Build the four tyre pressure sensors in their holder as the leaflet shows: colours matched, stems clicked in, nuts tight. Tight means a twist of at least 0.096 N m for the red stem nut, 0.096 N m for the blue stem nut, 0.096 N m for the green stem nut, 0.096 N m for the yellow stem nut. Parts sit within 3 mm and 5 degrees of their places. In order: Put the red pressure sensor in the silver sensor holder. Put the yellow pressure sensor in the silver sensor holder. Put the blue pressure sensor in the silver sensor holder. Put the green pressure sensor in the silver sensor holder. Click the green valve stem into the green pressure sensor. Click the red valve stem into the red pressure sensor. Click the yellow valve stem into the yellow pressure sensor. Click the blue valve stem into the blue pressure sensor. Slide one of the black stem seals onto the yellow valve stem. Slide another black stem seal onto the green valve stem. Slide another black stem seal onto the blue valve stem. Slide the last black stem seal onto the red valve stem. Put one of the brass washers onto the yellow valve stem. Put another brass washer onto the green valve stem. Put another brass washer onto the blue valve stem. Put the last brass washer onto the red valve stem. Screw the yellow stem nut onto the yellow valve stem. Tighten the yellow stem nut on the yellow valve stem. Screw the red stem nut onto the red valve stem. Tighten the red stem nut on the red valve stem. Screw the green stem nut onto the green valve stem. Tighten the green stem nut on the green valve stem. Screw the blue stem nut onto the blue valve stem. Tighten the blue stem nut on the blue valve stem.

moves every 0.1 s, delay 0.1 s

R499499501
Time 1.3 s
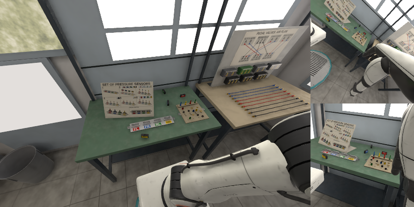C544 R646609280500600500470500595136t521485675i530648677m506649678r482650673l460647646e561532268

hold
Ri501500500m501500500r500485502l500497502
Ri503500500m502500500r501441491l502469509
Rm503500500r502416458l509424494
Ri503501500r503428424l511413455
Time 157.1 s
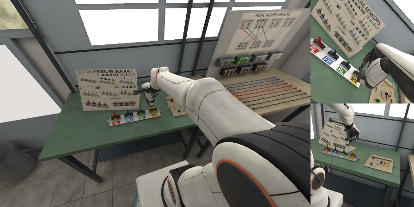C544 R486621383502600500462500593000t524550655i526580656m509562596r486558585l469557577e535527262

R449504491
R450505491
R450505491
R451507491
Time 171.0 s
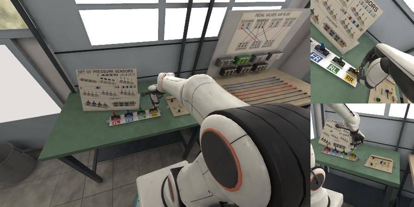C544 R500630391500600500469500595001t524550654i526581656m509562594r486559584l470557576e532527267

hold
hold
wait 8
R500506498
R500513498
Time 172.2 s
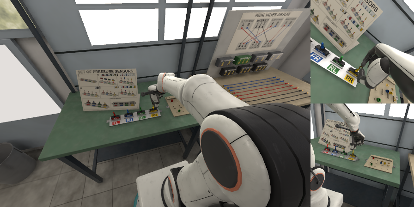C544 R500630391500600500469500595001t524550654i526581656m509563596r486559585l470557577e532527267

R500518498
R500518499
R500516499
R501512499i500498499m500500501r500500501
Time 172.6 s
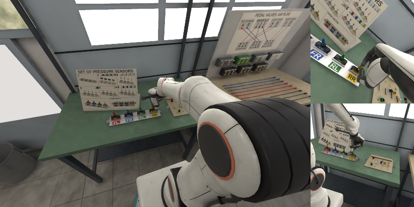C544 R500638391500600500469500595001t524550654i526581656m509563596r486559585l470557577e531527271

R501506500t500501500i500499500r500500501
Rt500499500i500501500m500500499r500500499
Rt500498500i500502500m500500499r500500499
Rt500497500i500503500
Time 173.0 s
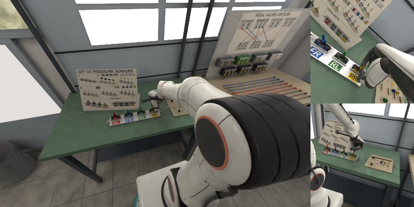C544 R500640391500600500469500595001t524550654i526582657m509562596r486559585l470557577e531527272

Rt500495500i499506500m500500503r500499503l500499502
Rt500497500m500499506r500498504l500498503
Rm500499508r500499506l501498504
Rm500499505r499501504l501499503
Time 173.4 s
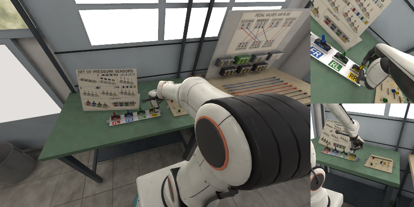C544 R500640391500600500469500595008t524545654i525588657m509562600r486557588l469555580e531527272

Rm500500503r500500503l501500503
Rm500501502r500500503l500500502
Rm500501502l500500502
hold
Rl500501501
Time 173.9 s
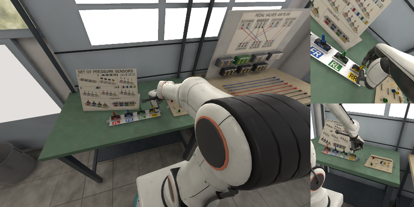C544 R500640391500600500469500595009t524545654i525588657m509562605r486557594l470555584e531527272

hold
R500498499
R500491499
R501482500500499500500
R506473503500497500500
R513470506500494500500
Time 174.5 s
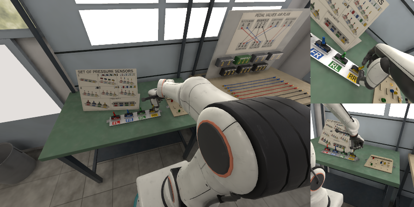C544 R500635391500600501468500595009t524545654i525588657m509562605r486557594l469556585e532527269

R524478511500491500500
R532489515499488500500
R537498518499487500500
R541502520500485500500
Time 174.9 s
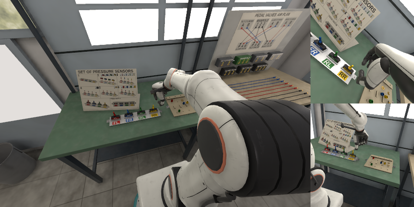C544 R511627396500600500454500589009t524545654i525588657m509562605r486557594l469556585e531527274

R544506521500484500500
R545508521500484500500
R545511521500484500500
R544512520500484500500
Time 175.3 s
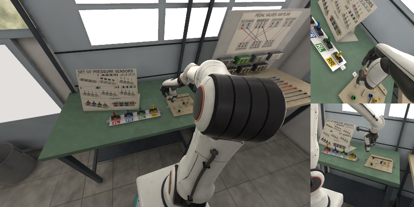C544 R529629405499600501433499575009t524545654i525588657m509562605r486557594l469556585e536529292

R544514520500484500500
R543515520500484500500
R543516520500483500500
R542516520500484499500
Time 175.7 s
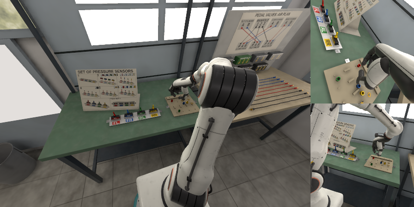C544 R548636414498600501417498556009t524545654i525588657m509562605r486557594l469556585e547538312

R541516519500485499500
R538515518500485500500
R532513515500487500500
R525511511500490499500
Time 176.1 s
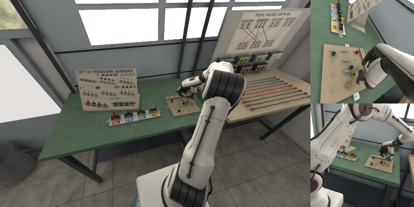C544 R565642423497600501406497534009t524545654i525588657m509562605r486557594l469556585e558552328

R515506507500494499500
hold
R501499500
hold
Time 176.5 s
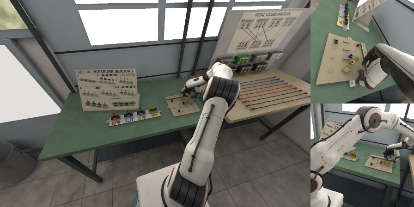C544 R571645426498600500404498527009t524545655i525588657m509562605r486557594l469556585e561557332

hold
hold
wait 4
R499498498
hold
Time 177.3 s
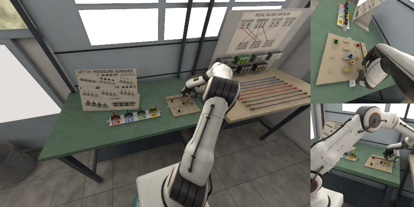C544 R571645426498600500404498527009t524545654i525588657m509562605r486557594l469556585e561557332

hold
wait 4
R501505499
R503511499
R502512499
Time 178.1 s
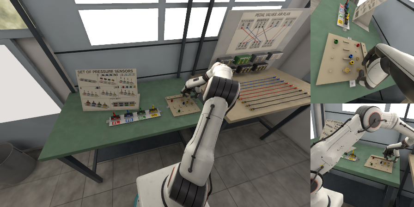C544 R572647426498600500404498527009t524545654i525588657m509562605r486557594l469556585e561558333

R500508499
R499507499
R500506499
hold
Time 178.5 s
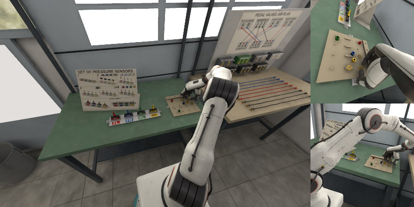C544 R572651426498600500404498527009t524545654i525588656m509562605r486557594l469556585e562559334

hold
Rt500504500i500496500
hold
Ri500496501
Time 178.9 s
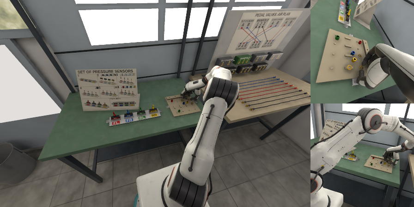C544 R572651426498600500404498527004t524548654i525585656m509562605r486557594l469556585e562559334

Rt500503500i500496501
Ri500496501
Rt500503501i500496501
Rt500499500i500499500
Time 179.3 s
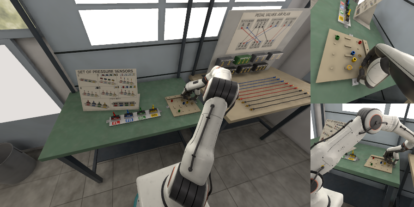C544 R572651426498600500404498527000t524550655i526582656m509562605r486557594l469556585e562559334

R500502498t500501499m500500499r500500499l501500499
Rt501502498i501498498m500500496r500500496l501500496
Ri500498499m500500495
Ri500497500m500500495r500500496l501501496
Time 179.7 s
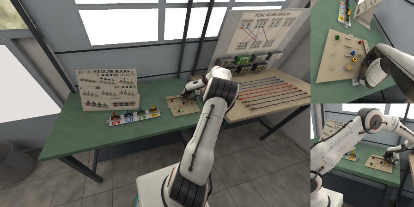C544 R572651426498600500404498527001t524550654i526582656m509562601r486557590l470556581e562559333

Rm500500496r499500496l501501496
Rm500500496r499500496
Rt500503499m500500496r500501496l500500497
Rm500500496r500501497l500501497
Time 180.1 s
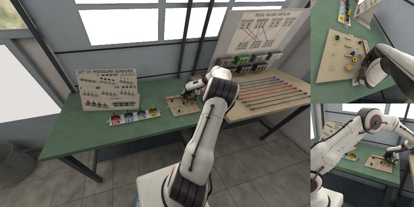C544 R572651426498600500404498527001t525550654i526581656m509562596r486557586l470557577e562559333

hold
Rm500501498r499502498
R500499499
R500496499
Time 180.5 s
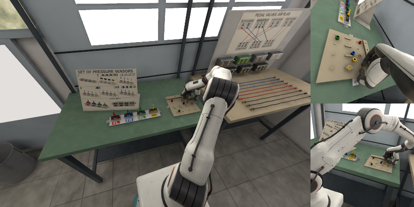C544 R572651426498600500404498527001t524550654i526581656m509563593r486559583l469558575e562559333

R500491499
R500486499
R496480497m500500501r500500501l500500501
R490473494500501500500m500499502
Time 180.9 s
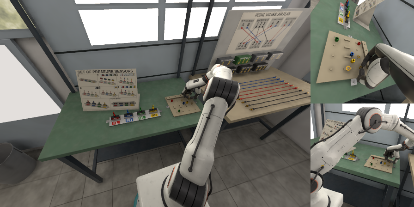C544 R571646425498600500404498527001t524550654i526582657m509563593r486559583l469558575e561557332

R480468491500503500500m500499503r500500502l501499502
R471467487500503499500t500502500
R462469484500503500500
R458473482500503500500
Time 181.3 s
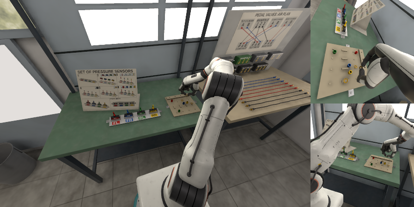C544 R560632421499600501405498532000t524550655i526581657m509562596r486559585l470557577e553546323

R457479480500503500500
R455483480499503500500t501504498i501497498
R454485480499504501500i501496498m500501499r500500499l500501499
R454487480500503501500m500501498r500501498
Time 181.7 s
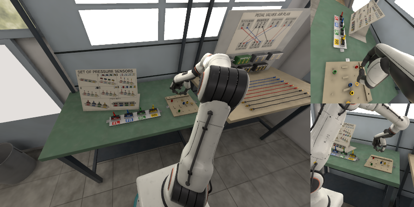C544 R540625412500600500407499537000t524550655i526581657m509562596r486559585l470557577e543536310

R453490479500503501500l500501498
R453494480500503500500m500500498
R453496480500503500500r500500499
R453498479500503501500
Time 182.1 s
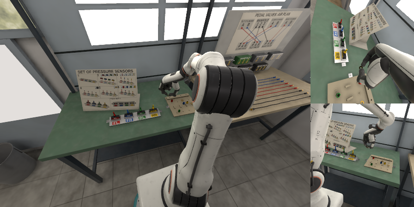C544 R520622404500600500409500541001t525550655i526581657m509563593r486560583l469558575e535530297

R453500479500503501500
R453502480500503501500
R454505480500503501500
R454507480501504501500
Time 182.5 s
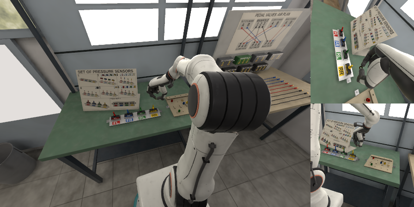C544 R499624395500600500411501546001t525550655i526581657m509563593r486560583l469558575e531528287

R455509480501504501500
R459510482500503501500
R466511485500502501500
R473509488
